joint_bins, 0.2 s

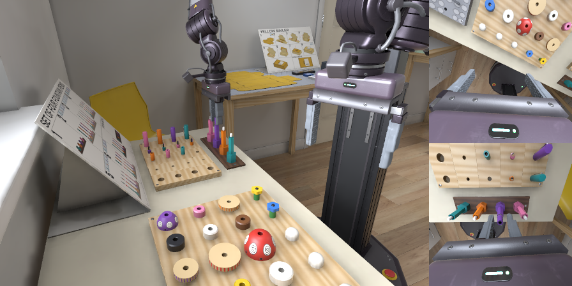R joints 41 74 -95 110 -42 -27 131, 267 -326 823, 0 0 -100, -30 -96 0, 27. L joints -4 -6 -4 106 -26 -104 29, 419 143 928, 0 0 -100, 0 -100 0, 110. Torso joints 875. Camera 856 304 1133, -61 -67 -42, -73 69 -3

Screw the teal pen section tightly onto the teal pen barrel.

129 128 128 128 127 128 121 63 128 128 128 128 128 128 128 255 128
